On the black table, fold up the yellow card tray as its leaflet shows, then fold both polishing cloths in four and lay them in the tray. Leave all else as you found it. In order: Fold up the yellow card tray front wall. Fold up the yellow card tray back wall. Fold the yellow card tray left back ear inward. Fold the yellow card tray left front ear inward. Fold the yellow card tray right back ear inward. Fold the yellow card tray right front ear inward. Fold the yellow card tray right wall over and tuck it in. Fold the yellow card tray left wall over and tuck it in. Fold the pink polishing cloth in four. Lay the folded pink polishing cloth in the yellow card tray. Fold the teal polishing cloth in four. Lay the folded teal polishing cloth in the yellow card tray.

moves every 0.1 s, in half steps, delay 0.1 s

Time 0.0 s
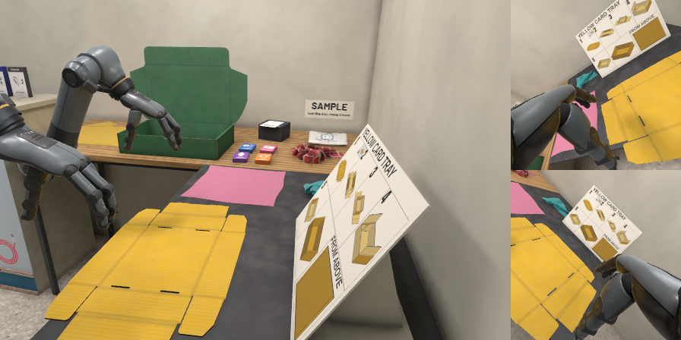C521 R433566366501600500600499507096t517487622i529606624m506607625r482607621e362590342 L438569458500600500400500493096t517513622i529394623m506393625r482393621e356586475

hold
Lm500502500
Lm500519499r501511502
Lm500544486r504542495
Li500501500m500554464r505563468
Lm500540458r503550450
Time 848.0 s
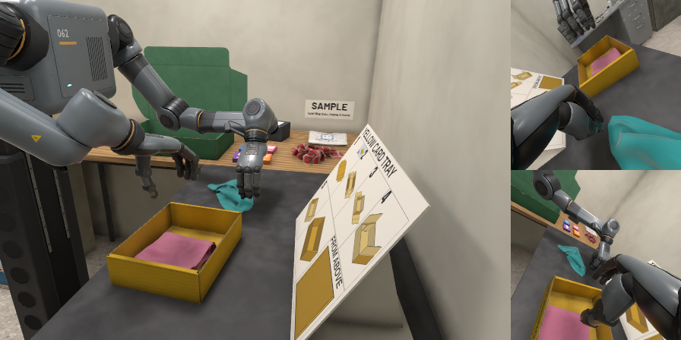C521 R457575419515597519561476576062t517508624i527586625m506586625r484587621e375488349 L496603463500600500516500599000t517458623i524447625m506449624r487450621e434565537

Lt500498500i500503500m500501500r500499500
L500500500500502500500t501500500i500501500m500499500r500498500
L497504501500506500500t500510501i501491501m500490501r499489501
L494510500500508500500t500520501i502483501m500479501r498478501
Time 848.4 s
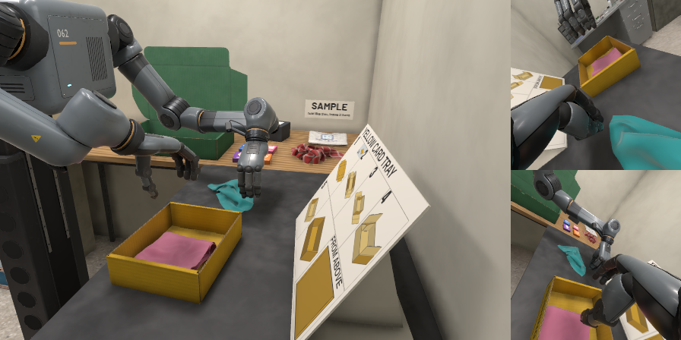C521 R457575419515597519561476576062t517508624i527586625m506586625r484587621e375488349 L497603463500600500517500599000t517459623i524447625m506448624r487448621e435564537

L491512501500510500500t500524500i502481500m500477500r498476500
L491512501500512500500t500518499i501487499m500485499r499485499
L493512502500512500500i501490499m500491499r499493499
L493514502500512500500t500504500m500496500
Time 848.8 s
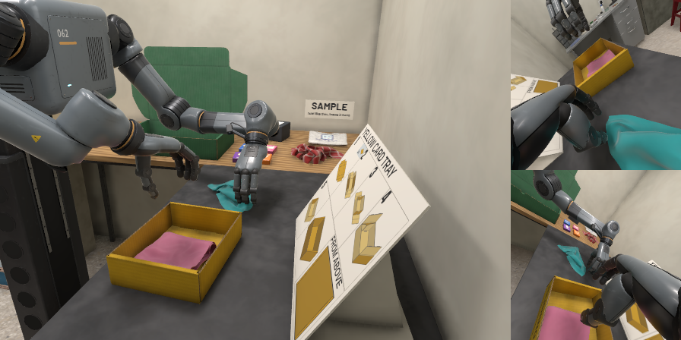C521 R457575419515597519561476576062t517508624i527586625m506586625r484587621e375488349 L495605463500600499525500597040t517483623i526427625m506425624r485423621e435564537

L491514501500514500500
L491512501500512500500
L493510502500510500500
L493508502500510500500
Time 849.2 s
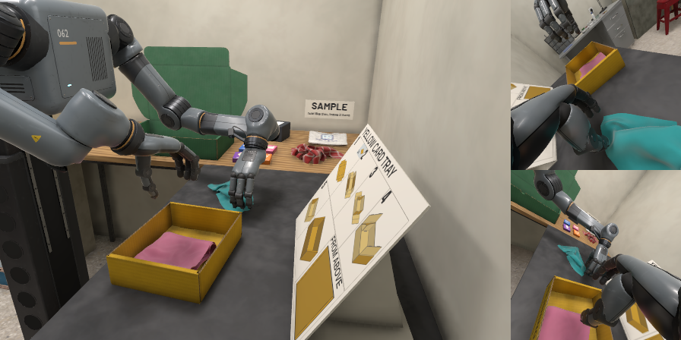C521 R457575419515597519561476576062t517508624i527586625m506586625r484587621e375488349 L493608464500600499534501594047t517485624i526422625m506422625r485422621e436564536

L496506500500508500500
L497508501500504500500
L497512501
L498514499
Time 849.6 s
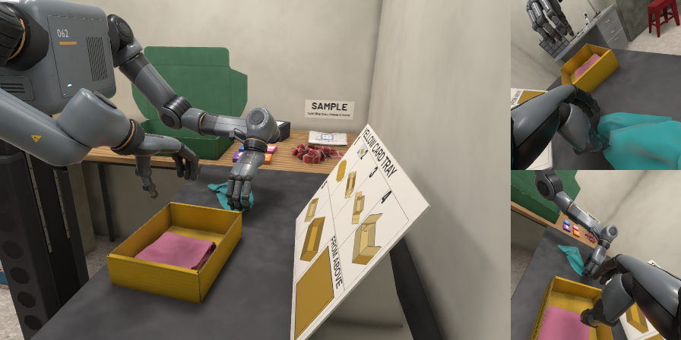C521 R457575419515597519561476576062t517508624i527586625m506586625r484587621e375488349 L492610464500600499538501592047t517485624i526422625m506422625r485422621e436564536

L500512500
L500510500
L500508500
hold
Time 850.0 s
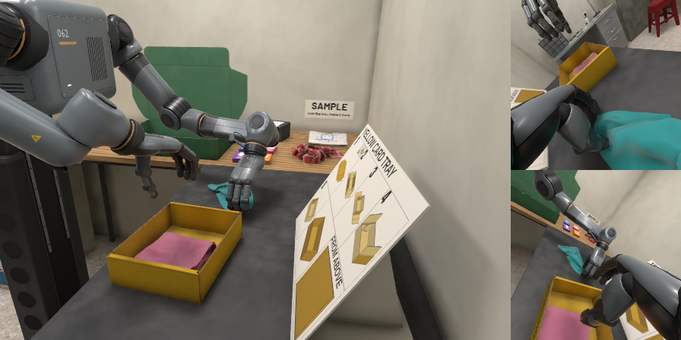C521 R457575419515597519561476576062t517508624i527586625m506586625r484587621e375488349 L492613464500600499538501593047t517485624i526422625m506422625r485422621e435564536

hold
L500500500
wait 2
L500502500
L500506500
L500506500
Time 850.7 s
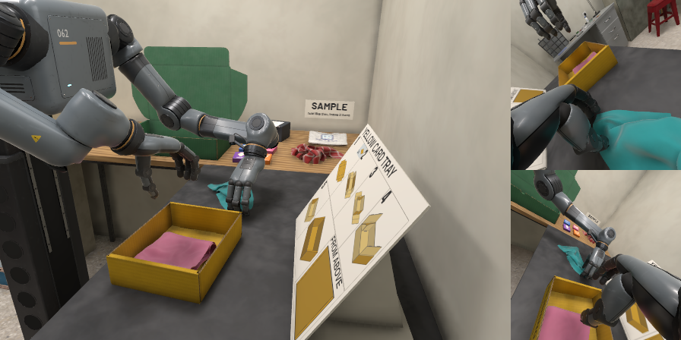C521 R457575419515597519561476576062t517508624i527586625m506586625r484587621e375488349 L492614464500600499538501592047t517485624i526422625m506422625r485422621e435564536

L500504500
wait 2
L501504503499500502500t500493500i499506500m500506500r501506500
L500504504t500488500i499511500m500511500r501511500
L500504504t500495500i500502500m500501500r501506500
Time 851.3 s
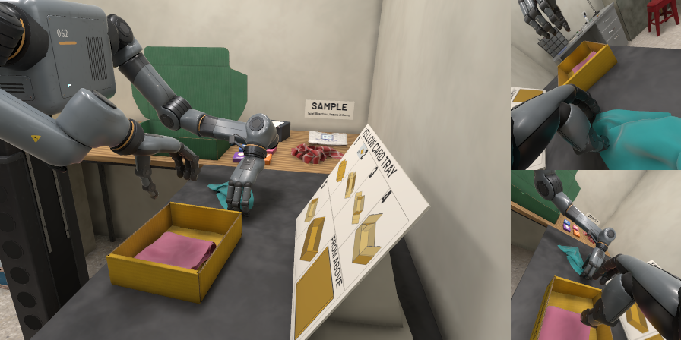C521 R457575419515597519561476576062t517508624i527586625m506586625r484587621e375488349 L492614464500600499538501593042t517484624i526425625m506425625r485425621e436564536

L500506504t501488498i500504499m500501499r500505500
L500506504t502482496i499508498m500503499r500504500
L500506504t502480496i499511498m500507499
L502504505
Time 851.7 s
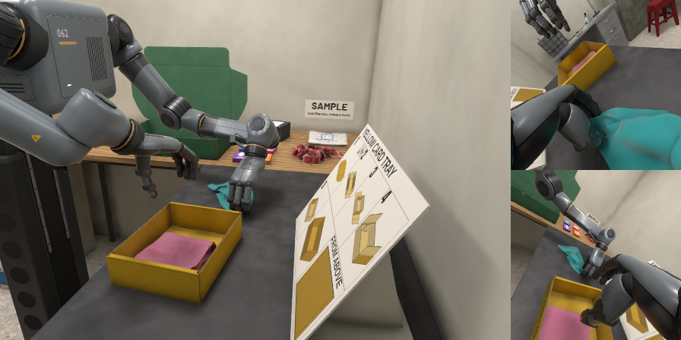C521 R457575419515597519561476576062t517508624i527586625m506586625r484587621e375488349 L492614465500600499538501592019t517468622i525434624m506430624r486433621e436564536

L502502505t501492498i500505499m500504499r500503500
Lt500496499i500504499m500504499r500504500
Lt499500500i500502500m500503500r500504500
Lt499504502i500500501m500501501r500503500
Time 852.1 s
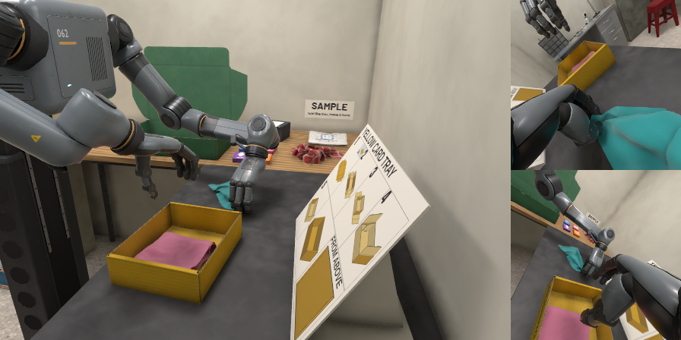C521 R457575419515597519561476576062t517508624i527586625m506586625r484587621e375488349 L493614466499600499538501592005t518459620i525440623m506435623r486436621e436564536

Lt499506502i500499501r500502500
Lt500505502i500498501r500502500
Lt500505502r500502500
Lt500505502
Li500498501r500501500
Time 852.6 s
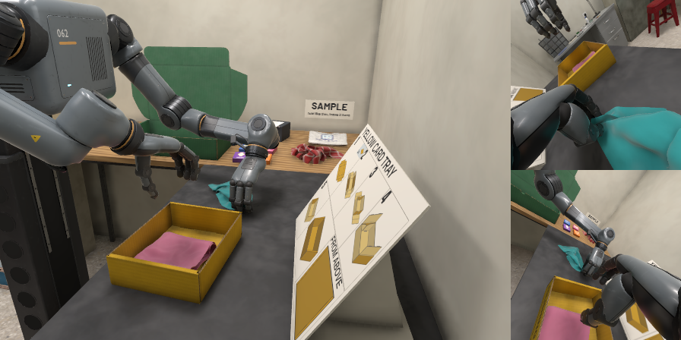C521 R457575419515597519561476576062t517508624i527586625m506586625r484587621e375488349 L493614465499600499538501592010t518463622i525438624m506436624r486441621e436564536

Lr500501500
Lt499504501
hold
Lt500501500i500501499m500501500
L500502500t500494499i500505499m500503500
L499502497t501487496i499508498m500505499
L499502497t501486496i499508498
Lt501489496i499507498m500504499r500502500
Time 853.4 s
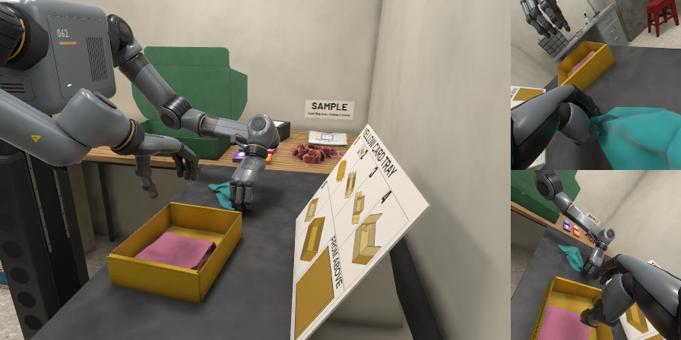C521 R457575419515597519561476576062t517508624i527586625m506586625r484587621e375488349 L493614465499600499538501593000t517458621i524442623m506440623r486442621e436564536

Lm500503499
L500500500t502490496m500503499r500503500
Li499508497
Lt502489496
L500498500m500502500
hold
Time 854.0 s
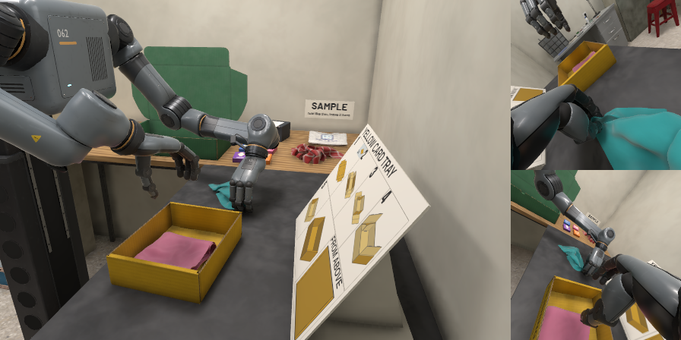C521 R457575419515597519561476576062t517508624i527586625m506586625r484587621e375488349 L493614465499600499538501593000t517457621i524442624m506443623r487445621e436564536

Li499509497m500503499r500501500
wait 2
L500496500
L500492500
L500490500
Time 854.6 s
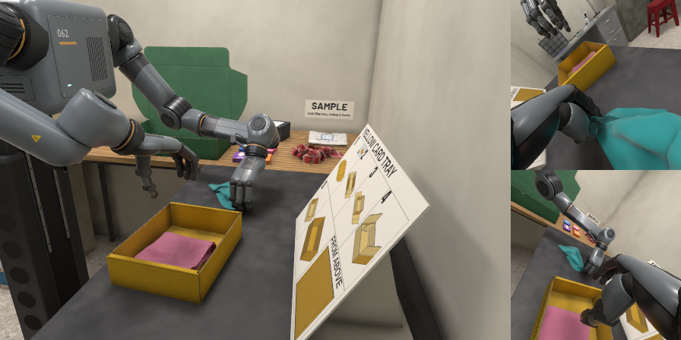C521 R457575419515597519561476576062t517508624i527586625m506586625r484587621e375488349 L493613465499600499538501592000t516457621i524442624m506443623r487446621e436564536

L499488502
L499486502
L500484500
L500484500
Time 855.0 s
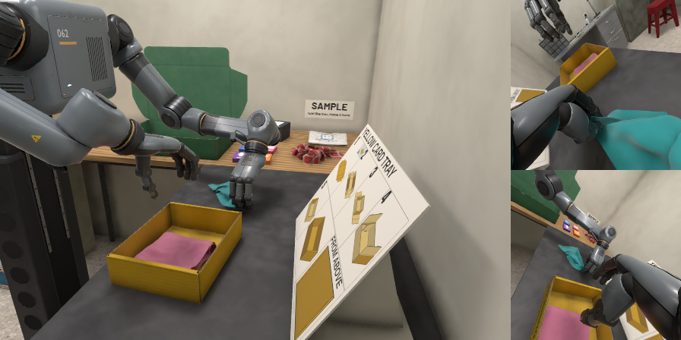C521 R457575419515597519561476576062t517508624i527586625m506586625r484587621e375488349 L493611465499600499538501593000t516457621i524442624m506443623r487446621e436563537

L500488500
L500494500
Lt502489496
hold
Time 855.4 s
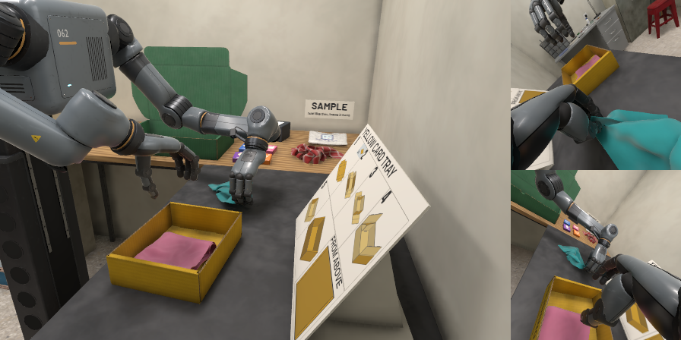C521 R457575419515597519561476576062t517508624i527586625m506586625r484587621e375488349 L493608465499600499538501593000t516457621i524442624m506443623r487446621e436563537

Li499510497r500501500
hold
Lt503488495m500503499
hold
Lm500503499
L502496501
L509486499i499510496m500503499r500501500
L516478497501498498500
L521478495501496498500
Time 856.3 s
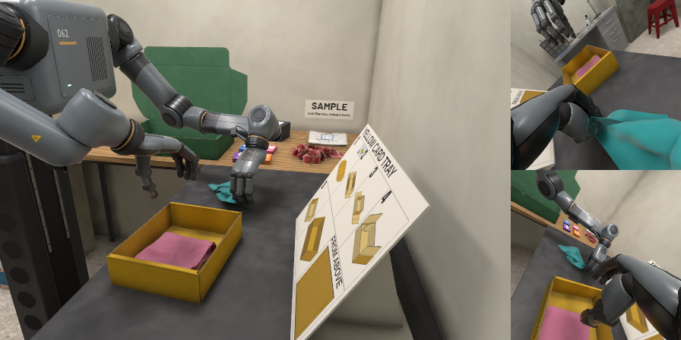C521 R457575419515597519561476576062t517508624i527586625m506586625r484587621e375488349 L494606465500600499538501593000t516457621i524443624m506444623r487447621e438562537

L525478497500496500500
L526482499502496501500e516490487
L527484502500494500500e513490488
L526488504500494500500
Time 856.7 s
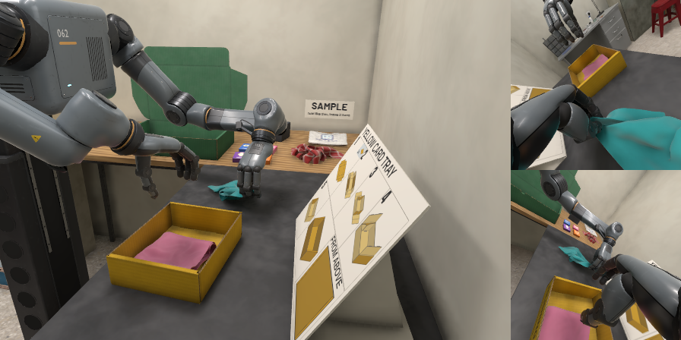C521 R457575419515597519561476576062t517508624i527586625m506586625r484587621e375488349 L499602465500600500535500594000t516457621i524443624m506444623r487448621e441560535

L530486505501492498500
L532490506501492498500
L532492506500492500500
L532492506500494500500
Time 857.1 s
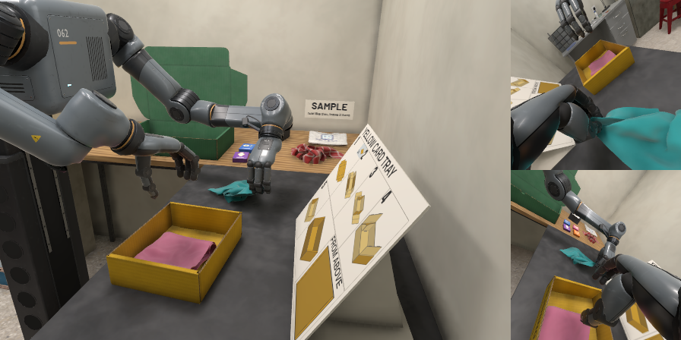C521 R457575419515597519561476576062t517508624i527586625m506586625r484587621e375488349 L506600466500600500530500596000t516457621i524443624m506444623r487448621e445556534

L532494506500494500500
L531496508500494500500
L529498509500494500500
L527500508501494498500
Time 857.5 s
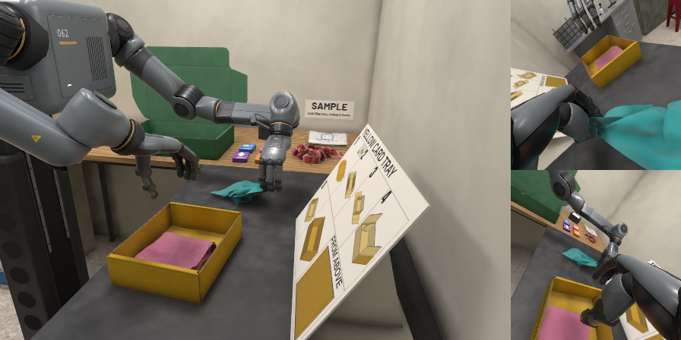C521 R457575419515597519561476576062t517508624i527586625m506586625r484587621e375488349 L512599467500600500525500597000t516457621i524443624m506444623r487448621e448553532

L526500510501494498500
L526500512500496500500
L524498511498496499500
L522498510498496499500
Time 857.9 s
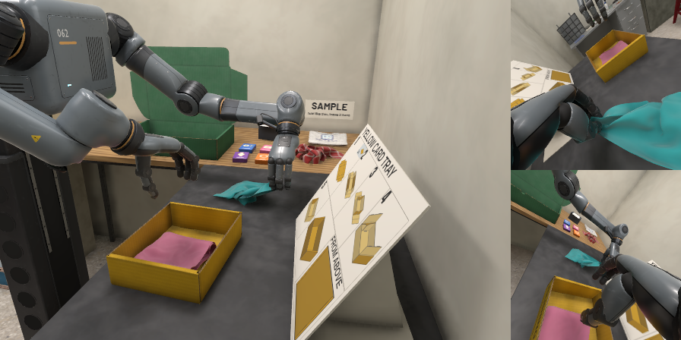C521 R457575419515597519561476576062t517508624i527586625m506586625r484587621e375488349 L518599469500600500522500598000t516457621i524443624m506444623r487448621e451550531

L519500511501496498500
L519500511501496498500
L515500510
L509500505500498500500
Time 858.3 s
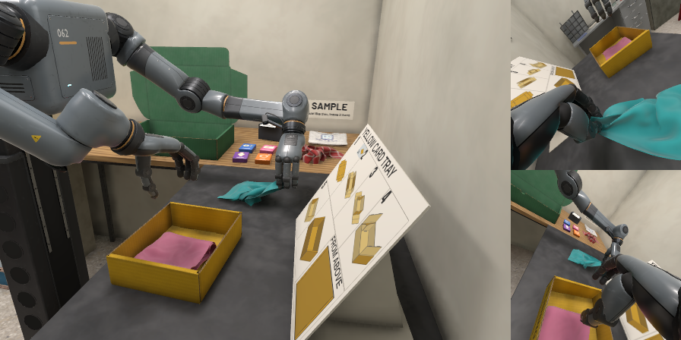C521 R457575419515597519561476576062t517508624i527586625m506586625r484587621e375488349 L522599471501600500519500598000t516457621i524443624m506444623r487448621e453547531

hold
hold
hold
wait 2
L495480502
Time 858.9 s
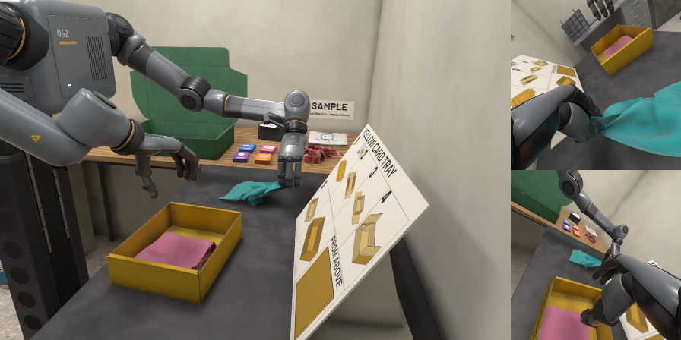C521 R457575419515597519561476576062t517508624i527586625m506586625r484587621e375488349 L523599472501600500518500598000t516457621i524443624m506444623r487448621e453547531

L491460507
L490452509
L489452511
L492450510e499502508
